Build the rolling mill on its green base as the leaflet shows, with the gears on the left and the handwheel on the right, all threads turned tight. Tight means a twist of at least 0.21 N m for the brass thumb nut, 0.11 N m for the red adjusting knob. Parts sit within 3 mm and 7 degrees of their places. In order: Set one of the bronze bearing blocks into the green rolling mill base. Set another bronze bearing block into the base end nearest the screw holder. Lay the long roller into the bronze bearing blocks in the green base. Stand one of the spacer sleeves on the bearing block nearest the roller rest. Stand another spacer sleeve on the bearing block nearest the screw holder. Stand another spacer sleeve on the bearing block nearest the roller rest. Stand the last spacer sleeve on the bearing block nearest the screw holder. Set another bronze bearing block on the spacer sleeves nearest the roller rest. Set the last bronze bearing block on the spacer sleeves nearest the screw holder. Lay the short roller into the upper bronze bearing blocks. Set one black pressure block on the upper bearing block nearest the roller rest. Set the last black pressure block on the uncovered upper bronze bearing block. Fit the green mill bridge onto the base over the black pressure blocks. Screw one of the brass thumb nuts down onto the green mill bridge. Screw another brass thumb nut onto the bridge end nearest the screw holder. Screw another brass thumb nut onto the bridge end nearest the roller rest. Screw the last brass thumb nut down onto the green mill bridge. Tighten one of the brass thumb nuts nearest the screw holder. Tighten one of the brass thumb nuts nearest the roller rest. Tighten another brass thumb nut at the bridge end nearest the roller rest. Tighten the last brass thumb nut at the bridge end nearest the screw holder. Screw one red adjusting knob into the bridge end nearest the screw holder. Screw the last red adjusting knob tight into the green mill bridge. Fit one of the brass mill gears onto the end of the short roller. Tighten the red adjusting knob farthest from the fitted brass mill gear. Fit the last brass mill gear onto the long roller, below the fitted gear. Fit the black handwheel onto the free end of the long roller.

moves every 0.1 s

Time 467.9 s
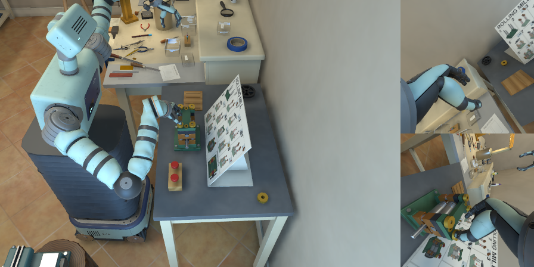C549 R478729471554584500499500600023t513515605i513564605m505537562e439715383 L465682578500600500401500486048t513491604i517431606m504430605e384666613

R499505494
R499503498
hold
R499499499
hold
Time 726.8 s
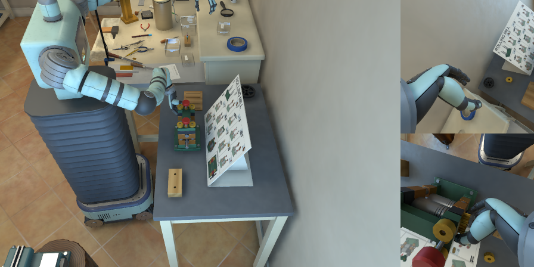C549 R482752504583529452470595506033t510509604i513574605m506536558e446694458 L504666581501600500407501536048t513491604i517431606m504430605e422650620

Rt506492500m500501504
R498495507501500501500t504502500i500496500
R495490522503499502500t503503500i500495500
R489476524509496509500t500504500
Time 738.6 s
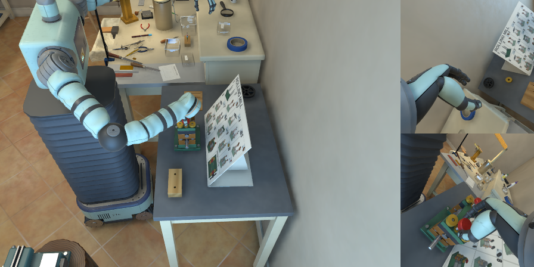C549 R483731471499600500490500599015t509519604i515557605m506537553e431681405 L504665581501600500407501536048t513491604i517431606m504430605e422650620

R504498500501503499500t509524493
Rt503521493
hold
R501499500500500500500
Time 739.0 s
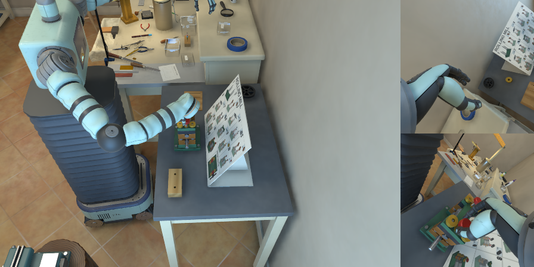C549 R482731471500600500492500600012t516522604i515556605m506537553e430681405 L504665581501600500407501536048t513491604i517431606m504430605e422650620

hold
R502499500
Rt497517494
hold
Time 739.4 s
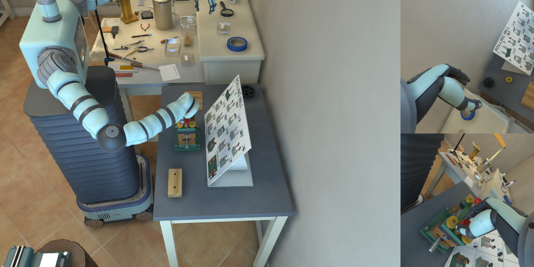C549 R482731471499600500491500600006t520527603i514553604m506537553e430681404 L504666581501600500407501536048t513491604i517431606m504430605e422650620

Rt493514495
Rt495511496i502484494
Rt498504499i501494498
Rt500499500i500501500
Rt500499500
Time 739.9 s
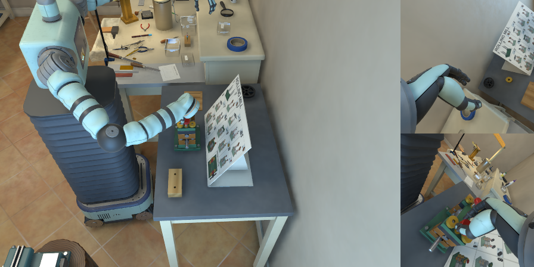C549 R482731471499600500491500600007t521526603i514554605m506537553e430681404 L504666581501600500407501536048t513491604i517431606m504430605e422650620

Rt499498500i500501500
Rt498498500
Rt497494501i499503500m500500501
Rt493488501i498509500m500499505
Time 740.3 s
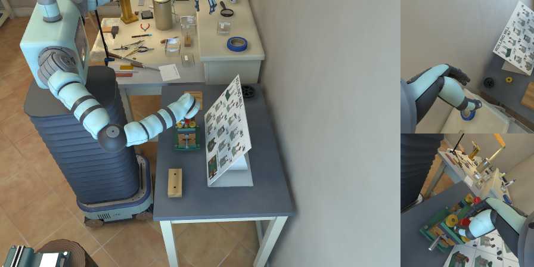C549 R483731471499600500491500600012t522524603i514558605m506537553e430681404 L504666581501600500407501536048t513491604i517431606m504430605e422650620

Rt491486501i498510500m500499506
Rt493491501i499507500m500499506
Rt497497500i500502500m499500504
Rt499501500i500499500m499500503
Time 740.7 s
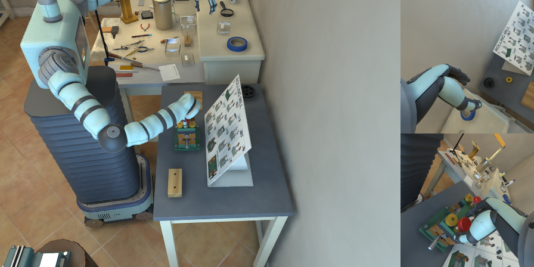C549 R483731471500600500492500600029t513510604i513568605m506536560e430681404 L504666580501600500407501536048t513491604i517431606m504430605e422650620

hold
hold
hold
R503497501
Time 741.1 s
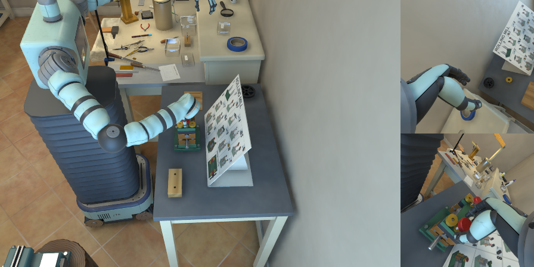C549 R483731471500600500492500600027t513512604i513567605m505536562e430681404 L504666581501600500407501536048t513491604i517431606m504430605e422650620

R506495501499501499500
R504496501
hold
hold
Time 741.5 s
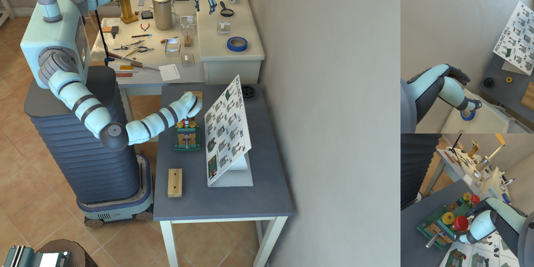C549 R485730471500600499492501600027t513512604i513567605m505536562e431680405 L504666581501600500407501536048t513491604i517431606m504430605e422650620

R497499500
R496500500501499500500
R496500500
hold
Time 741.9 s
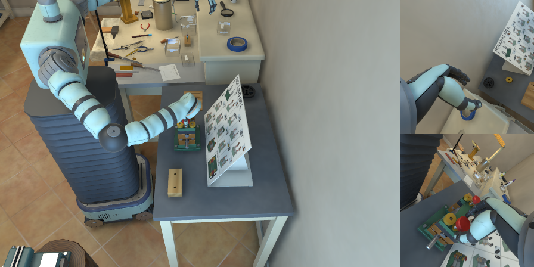C549 R484731471500600500492500600027t513512604i513567605m505536562e430681405 L504666581501600500407501536048t513491604i517431606m504430605e422650620

R499498500
hold
Rt500503500i500497500
Rt500505500i500495500
Ri500495500
Rt500504500i500495500
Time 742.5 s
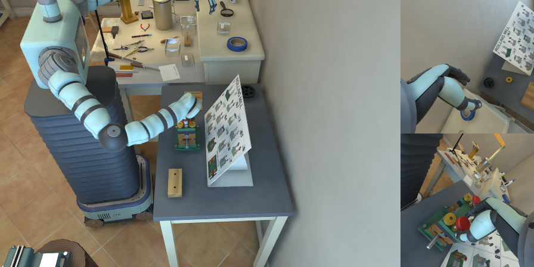C549 R484730471500600500492500600021t513516604i513563605m505536562e430681405 L504666581501600500407501536048t513491604i517431606m504430605e422650620

Rt500504500i500495500
Ri500495500
hold
Rt501511498i502488497m500501498
Rt502521494i503479493m501500497
Rt502523493i503477492
Rt502524493i503476492m500500497
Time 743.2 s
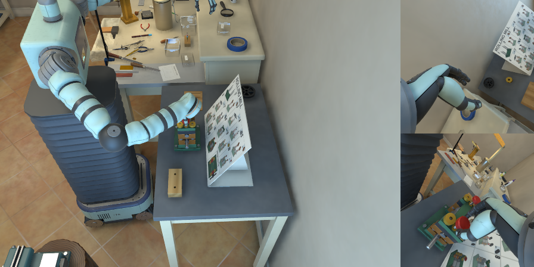C549 R484731471500600500492500600016t513519604i513559605m506536559e430681405 L504666581501600500407501536048t513491604i517431606m504430605e422650620

hold
Rm500500497
hold
hold
R498498500500508500500m500500498
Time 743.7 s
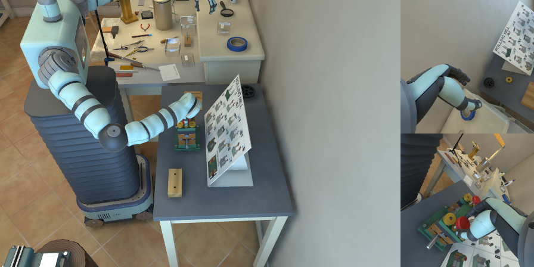C549 R484730471500600500492500600016t513519604i514559605m505536556e430681405 L504666581501600500407501536048t513491604i517431606m504430605e422650620

R498498500500516500500
R499498500500518500500
R499498500500518500500t506524492m500501498
R499498500500518500500
